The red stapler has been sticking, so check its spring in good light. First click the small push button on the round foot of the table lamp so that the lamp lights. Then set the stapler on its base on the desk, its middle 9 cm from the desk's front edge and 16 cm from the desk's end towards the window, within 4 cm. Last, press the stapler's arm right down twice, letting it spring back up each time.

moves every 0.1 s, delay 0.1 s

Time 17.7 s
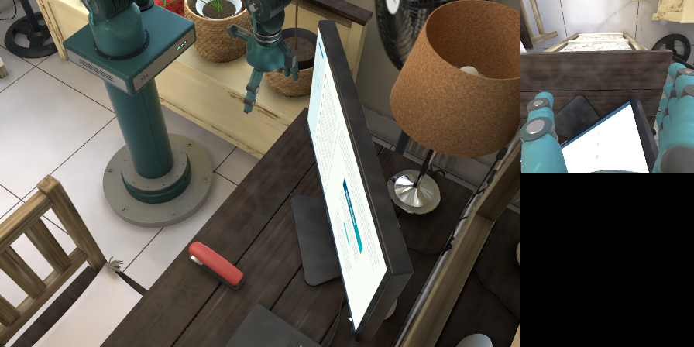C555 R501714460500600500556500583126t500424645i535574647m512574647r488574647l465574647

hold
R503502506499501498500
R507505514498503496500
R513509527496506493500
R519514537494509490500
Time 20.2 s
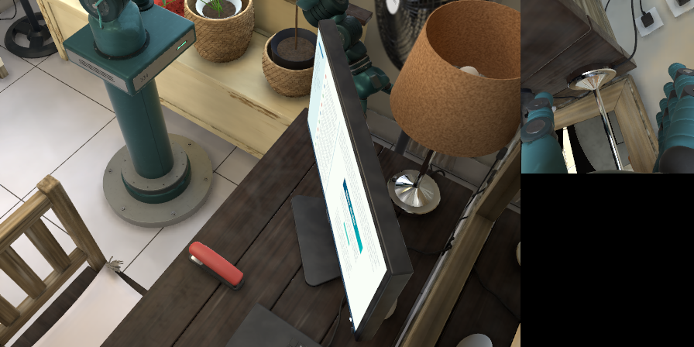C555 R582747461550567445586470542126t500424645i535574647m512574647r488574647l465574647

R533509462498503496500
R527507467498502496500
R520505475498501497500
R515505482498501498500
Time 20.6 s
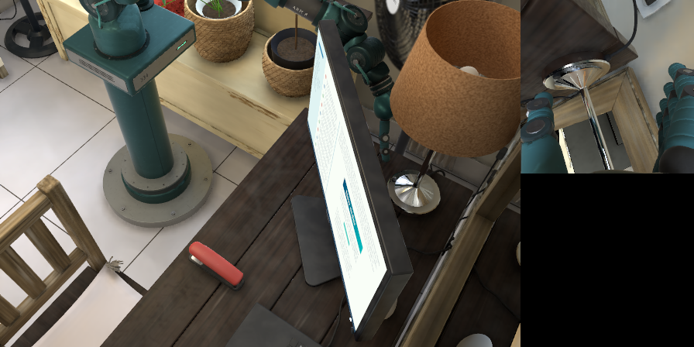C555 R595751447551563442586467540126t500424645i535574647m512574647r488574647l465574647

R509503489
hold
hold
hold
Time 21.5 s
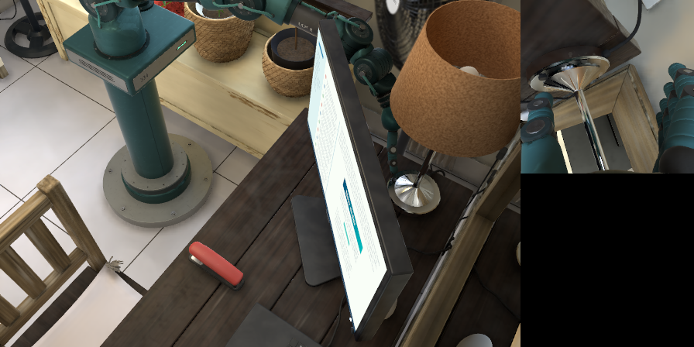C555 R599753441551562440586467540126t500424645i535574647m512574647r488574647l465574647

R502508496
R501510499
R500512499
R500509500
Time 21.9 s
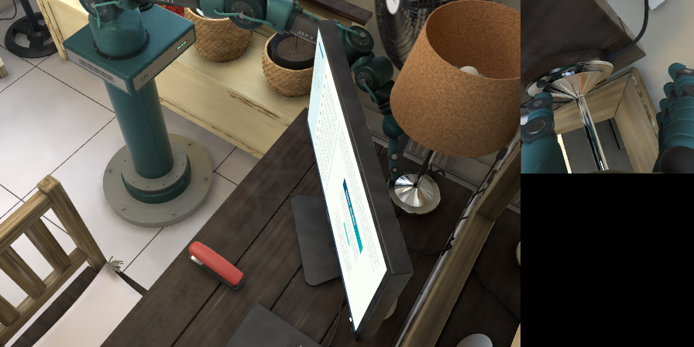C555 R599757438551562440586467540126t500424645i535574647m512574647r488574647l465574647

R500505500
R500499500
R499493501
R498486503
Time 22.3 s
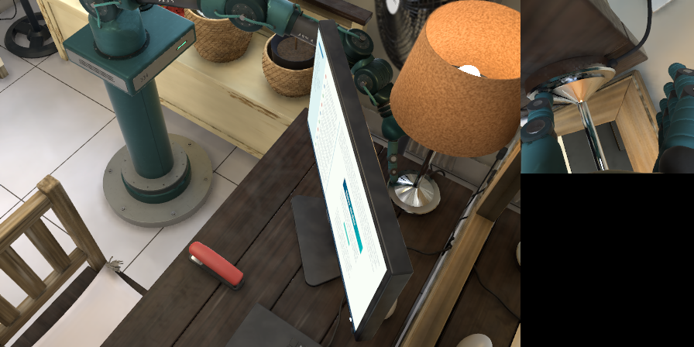C555 R599758438551562440586468540126t500424645i535574647m512574647r488574647l465574647

R496482505
R497487504
R498494502
hold
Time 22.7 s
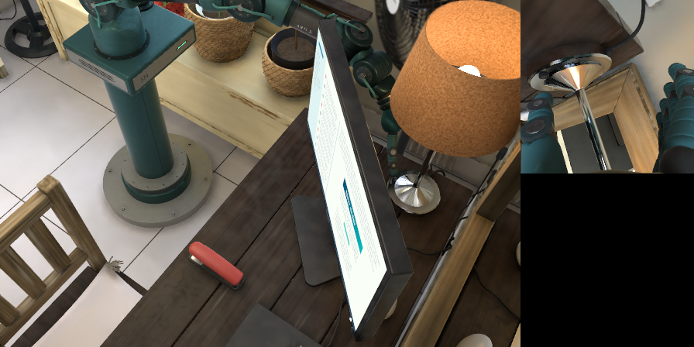C555 R598752440552561440585467540126t500424645i535574647m512574647r488574647l465574647

hold
hold
R494497508t500502500i500499500m500499500r500499500l500499500
R487494517t500505502i500498501m500498501r500498501l500498501
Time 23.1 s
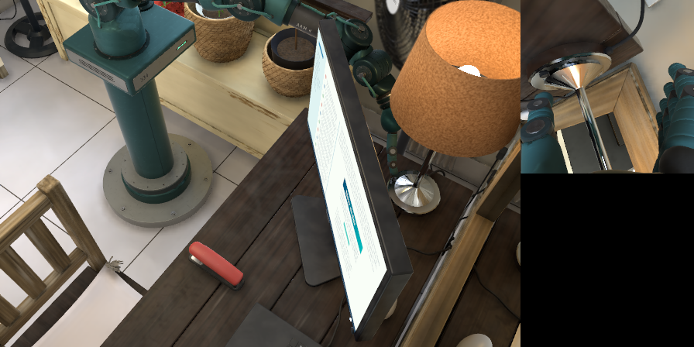C555 R598753440552562440586467540126t500424645i535574647m512574647r488574647l465574647

R479488529500499500500t500501500i500499500m500499500r500499500l500499500
R472488535500499501500t500503500i500496500m500496500r500496500l500496500
R466485540499498502500t500503499
R463488541499497503500t500503499i500496499m500496499r500496499l500496499
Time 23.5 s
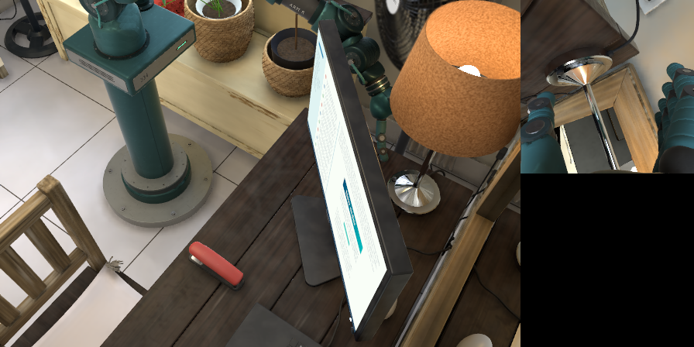C555 R590749450552561441585467541126t500427645i535571647m512571647r488571647l465571647

R460488540500497503500t500503499i500496499m500496499r500496499l500496499
R459490540500496503500t500503500i500496500m500496500r500496500l500496500
R458492538499495503500t500503500i500495500m500495500r500495500l500495500
R457494538498495504500t500504500i500495500m500495500r500495500l500495500
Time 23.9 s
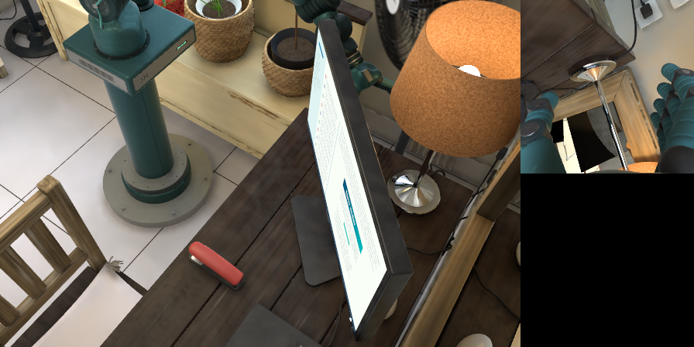C555 R574744467553562443584470546116t500431645i535565647m512565647r488565647l465565647

R456496535498495504500t500507500i500495500m500495500r500495500l500495500
R454497534498494504500t500504499i500495500m500495500r500495500l500495500
R452498533498493505500t500506499i500495500m500495500r500495500l500495500
R452498529498493505500t500503499i500495500m500495500r500495500l500495500
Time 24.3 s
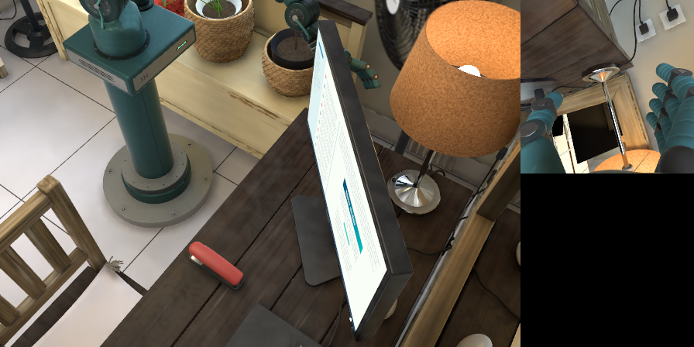C555 R556742482555563445581475553105t500437645i535560647m512560647r488560647l465560647

R449499522498492505500t500505500i500495500m500495500r500495500l500495500
R446499513498492506500i500495500m500495500r500495500l500495500
R445499500498492506500t500506500i500495500m500495500r500495500l500495500
R446498489498492505500i500495500m500495500r500495500l500495500
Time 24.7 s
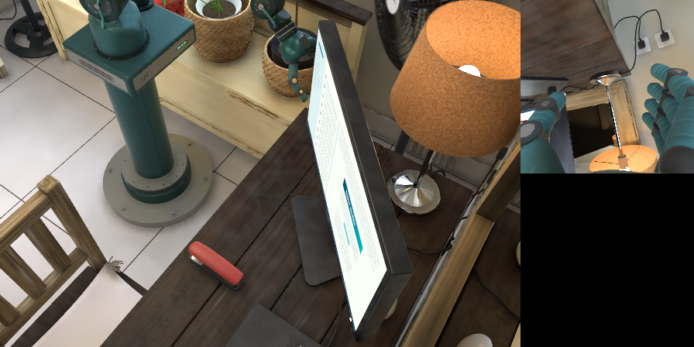C555 R534741491557565449576483563095t500440645i535554647m512554647r488554647l465554647

R449499476498492505500t500507500i500495500m500495500r500495500l500495500
R453499467498493505500t500505500i500495500m500495500r500495500l500495500
R458500459498493504500
R463500456499494504500t500504500
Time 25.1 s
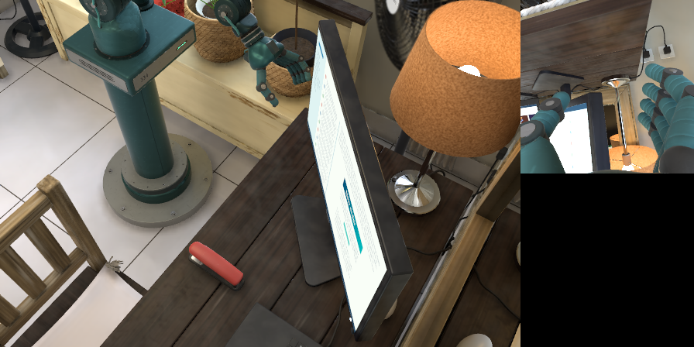C555 R513740483558567454569490572084t500446645i535548646m512548646r488548646l465548646

R465500453499495503500t500504500
R468499452499495503500t500504500
R468500450499495503500t500506500i500497500m500497500r500497500l500497500
R469501451499495503500t500510500i500496500m500496500r500496500l500496500
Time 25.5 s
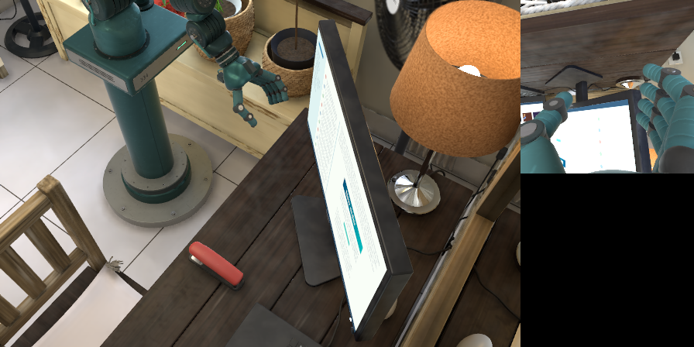C555 R499740464558569457564494577079t500449645i535546647m512546647r488546647l465546647

R470502450499496502500t500501500i500501500m500501500r500501500l500501500
R471502450499497502500i500502500m500502500r500502500l500502500
R471503449499497501500t500498500
R471503449499497501500
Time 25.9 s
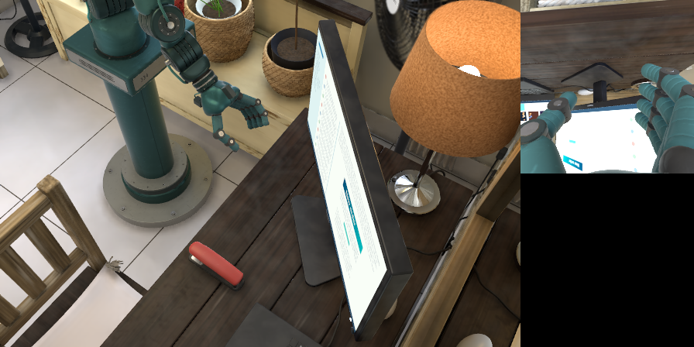C555 R487741444558570459559498581074t500453645i535545647m512545647r488545647l465545647

R473504449499498501500
R474503449
R474503449500499501500
R475504448
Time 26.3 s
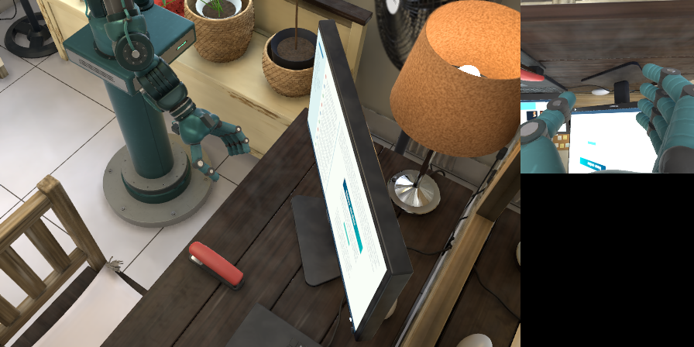C555 R475742423559571460557499582075t500452645i535546646m512546646r488546646l465546646

R476505448
R477505448
R477505450
R478505452
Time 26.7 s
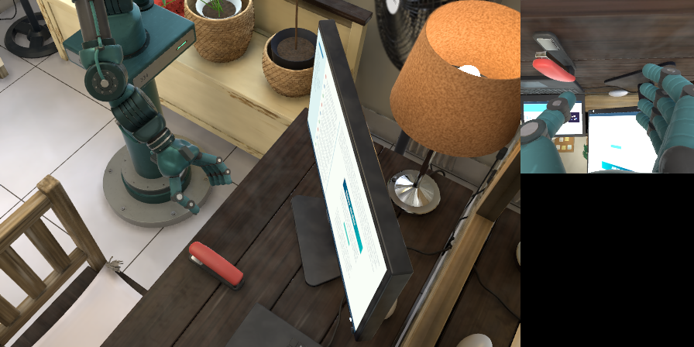C555 R466744401559571461556499583075t500452645i535546646m512546646r488546646l465546646

R481504458
R485503466
R489502475
R493501482
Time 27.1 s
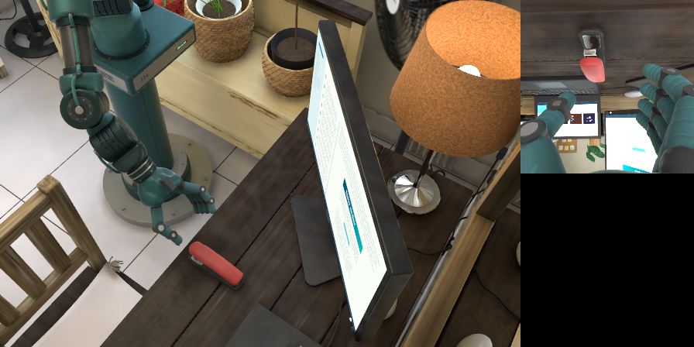C555 R458746384558571461556499583075t500452645i535546646m512546646r488546646l465546646

R497500491
hold
R499500500499500500500
hold
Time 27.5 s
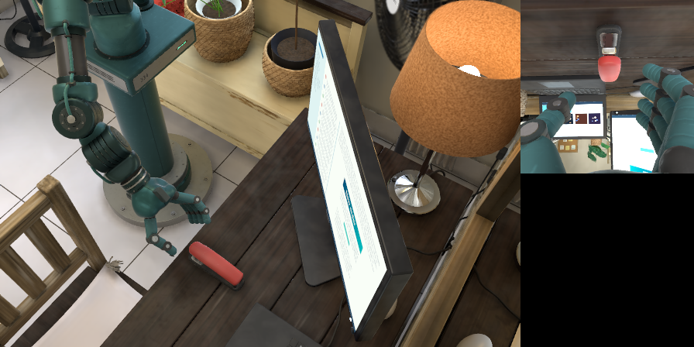C555 R456746379559571461556500583075t500452645i535546646m512546646r488546646l465546646

hold
R504505498t500503500i500496500m500496500r500496500l500496500
R508510496i500498500m500498500r500498500l500498500
R512517493t500514499i500494500m500494500r500494500l500494500
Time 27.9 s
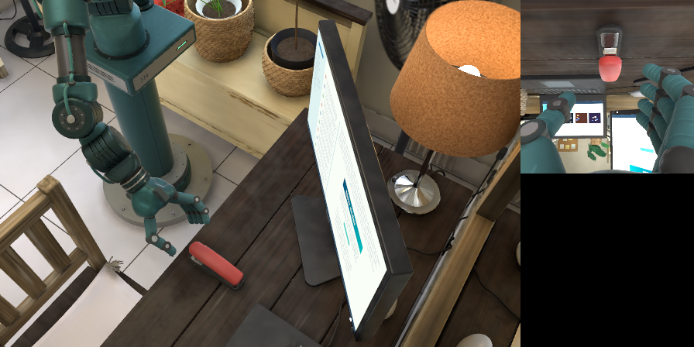C555 R456747379559571460556500583075t500452645i535545646m512545646r488545646l465545646

R513520491t500502500i500498500m500498500r500498500l500498500
R515522490t500503500i500495500m500495500r500495500l500495500
R514520491t500503500i500495500m500495500r500495500l500495500
R512517492t500505500i500495500m500495500r500495500l500495500
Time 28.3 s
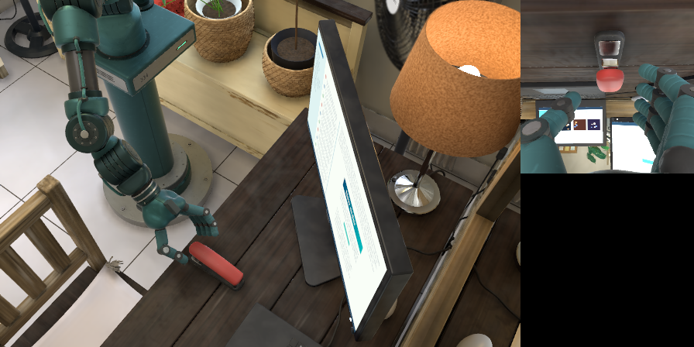C555 R461754375559571461556500583065t500458644i535541647m512541647r488541647l465541647

R509514493i500495500m500495500r500495500l500495500
R507510496t500505500i500495500m500495500r500495500l500495500
R504506498t500507499i500497500m500497500r500497500l500497500
R502502499t500501500i500499500m500499500r500499500l500499500
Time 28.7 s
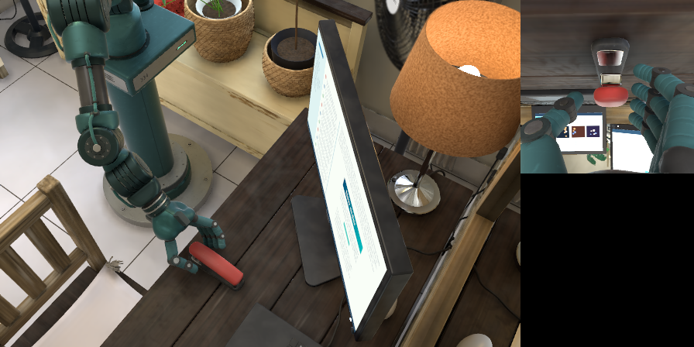C555 R465760373559571461556500583055t500462645i535535647m512535647r488535647l465535647

Rt500504500i500498500m500498500r500498500l500498500
Rt500500501i500499500m500499500r500499500l500499500
Rt500500501
Rt500499500
Rt500504500i500497500m500497500r500497500l500497500
Rt500508500i500493500m500493500r500493500l500493500
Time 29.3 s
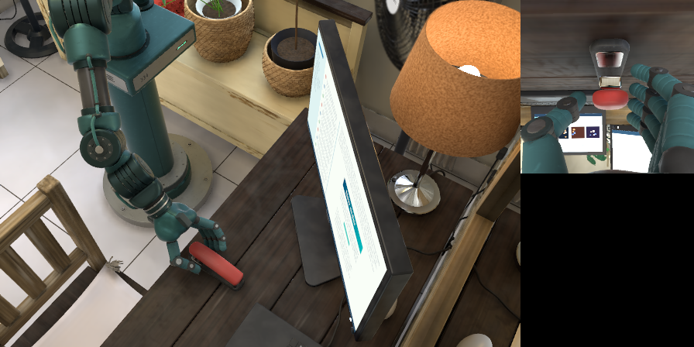C555 R466761372559571460556500583050t500465645i535533647m512533647r488533647l465533647

Rt500511500i500490500m500490500r500490500l500490500
Rt500513500i500488500m500488500r500488500l500488500
Rt500513500i500488500m500488500r500499500l500488500
Rt500503499i500500499m500500499r500499500l500500499
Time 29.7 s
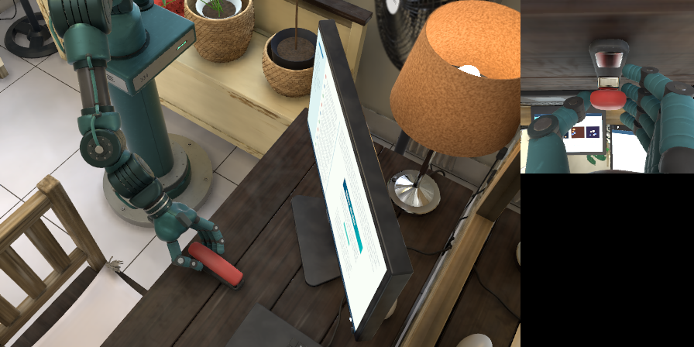C555 R466761373559571460556500583031t500474645i535522647m512522647r488525647l465522647

Rt500512495i500499499m500499499r500493498l500499499
Rt500522490i500496498m500494497r500486496l500496498
R500498500t500526487i500492497m500490497r500484495l500492497
R500493500t500523488m500490496r500483494
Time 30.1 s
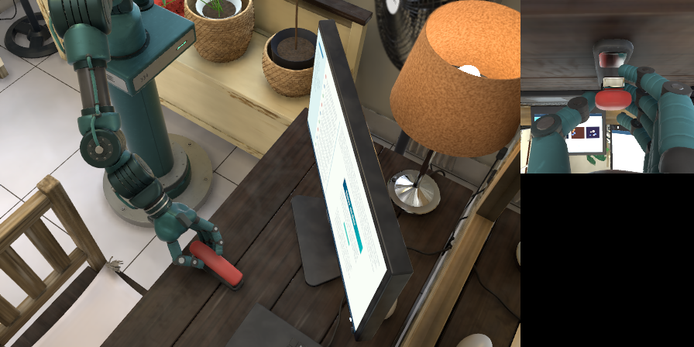C555 R466761373559571460556500583026t500480643i535518645m512522646r488528647l465518645

R500488500t500524489i500493498m500485496r500477494l500493498
R500485500r500475493
R500486500t500524489i500496499m500483495l500496499
R500488500r500474492
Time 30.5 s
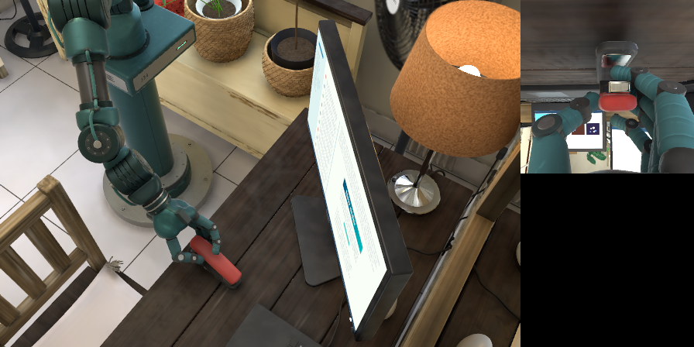C555 R466756372558571460556500583025t500482642i535512643m512522646r488529648l465510643

R500493500i500498500r500474492l500499500
R500496500
hold
hold
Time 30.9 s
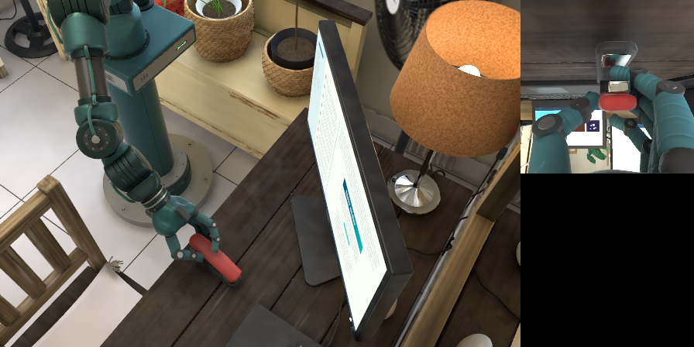C555 R466754373558571460556500583025t500482642i535511644m512522646r488529648l465509643

hold
R503499508500499499500
R508499518500497499500
R513499530500494500500
R517500538500492500500
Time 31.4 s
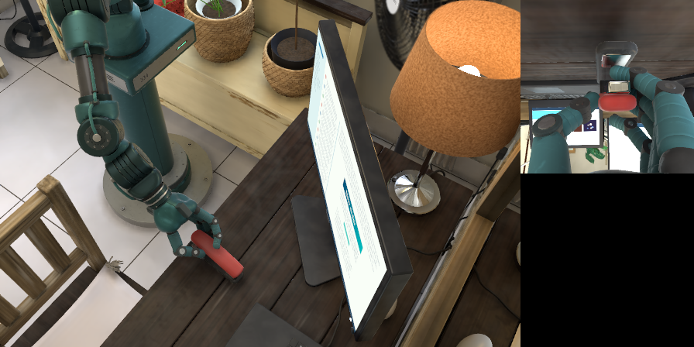C555 R468754376560570462554500584025t500482642i535511644m512522646r488529648l465509643

R520500546500491500500t500523490i500498499r500473491
R522499549500491500500
R523500550500490500500
R524500550500490500500
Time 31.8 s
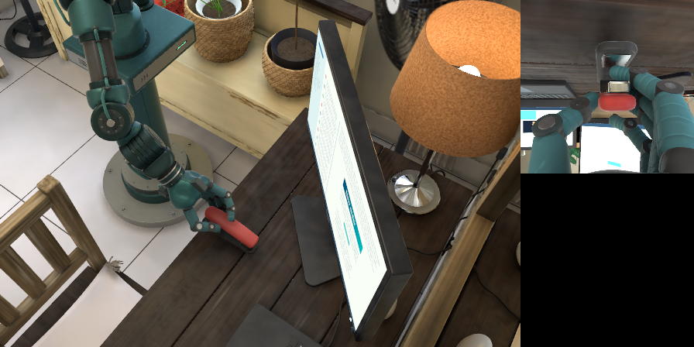C555 R475754394563571468544500590025t500482643i535511643m512522646r488529648l465509643

R524500549500490500500
R526500551501490500500
R526500549501491499500
R527500548500491499500
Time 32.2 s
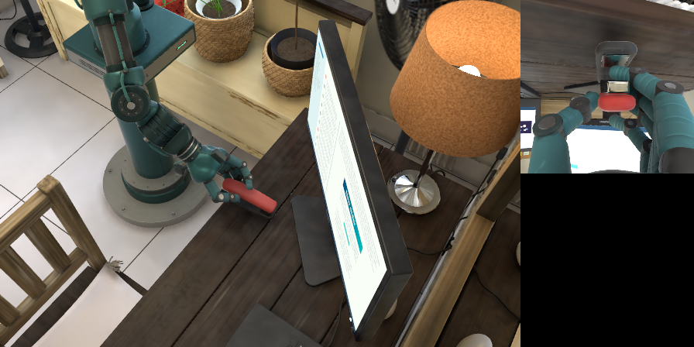C555 R485754414567571478531500595025t500482643i535510643m512522646r488529648l465509643

R528500548500491500500
R529500547500491500500
R530501547501491500500
R530501544500492500500
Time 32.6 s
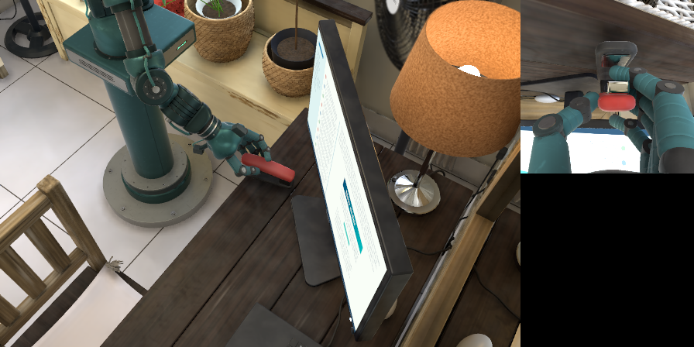C555 R497754435569571486519500598025t500482643i535510643m512522646r488529648l465509643

R529502540500492500500
R526503532500494500500
R522506519501496499500
R519509510
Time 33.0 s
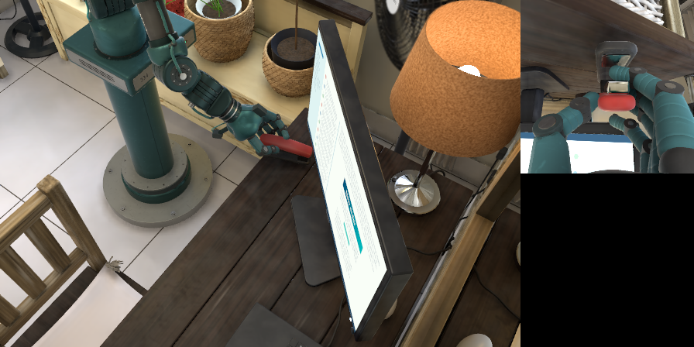C555 R508755451570571493509501600025t500482643i535510643m512522646r488529648l465509643

R513511502
R509510501
R505508500
R503506499t500517493m500487496r500481495
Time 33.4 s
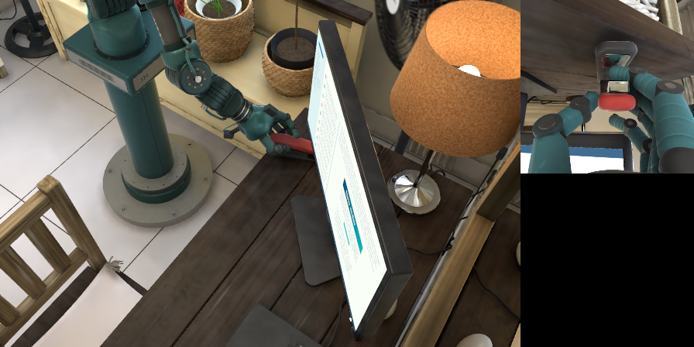C555 R514760454571571495507500600025t500482643i535510643m512522646r488529648l465509643

R502504499t500506498i500499500m500495499r500493499
R501502500500500501500t500499500i500500499m500501500r500501500
Ri500501500l500501500
R500501500t500499500m500501500r500501500l500502500
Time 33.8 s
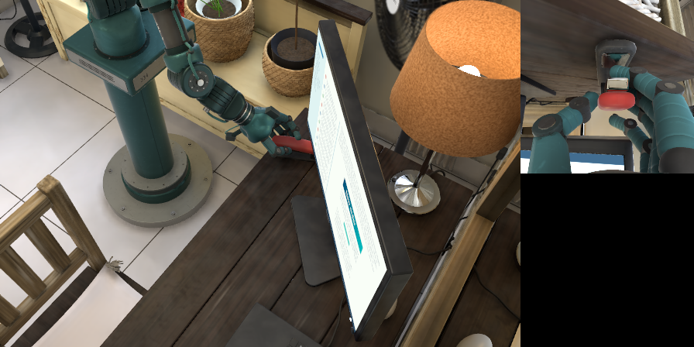C555 R515761453571570495507500600027t500481643i535511644m512523647r488530648l465509643

Ri500501500
Rt500497500i500503500m500502500r500502500l500504501
Rt500491501i500512501m500507500r500506500l500511502
Rt500485501i500518502m500511500r500509499l500517503
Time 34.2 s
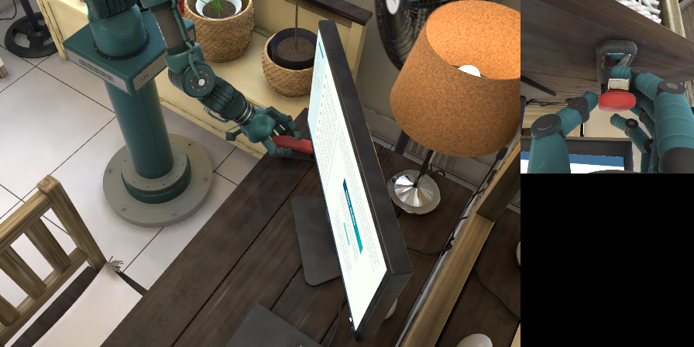C555 R515761453570571495507500600030t500479643i535513644m512525647r488532648l465511643

Rt500485501i500524502m500511500r500509499l500519503
Ri500514501m500507500r500505499l500515502
Ri500506501m500502500r500501500
Rr500498500
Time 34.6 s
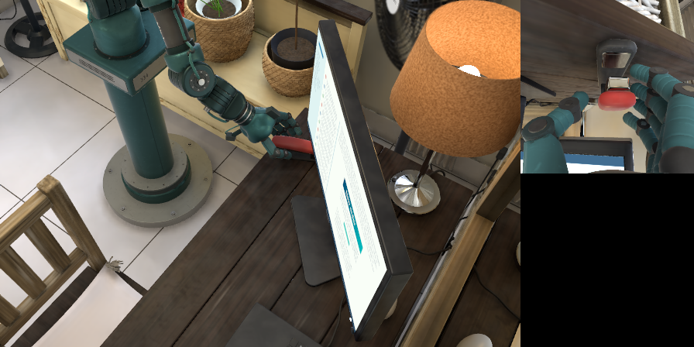C555 R515761453570571495507500600053t500467644i535535646m512536647r488541647l465530646

Rm500499500r500497500l500502500
Rr500497500
Rr500497500
Rr500497500
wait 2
R497493502
